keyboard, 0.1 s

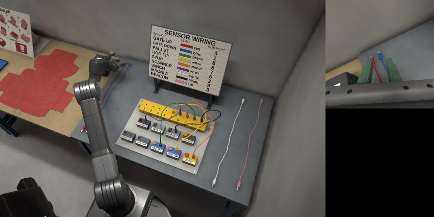R -342 1191 1131, 43 61 66, 74 18 -65, 29. Base. Camera 2116, -5 84 54, 100 6 0

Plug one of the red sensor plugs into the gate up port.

> a2 f13 w19 k1 q5 l3
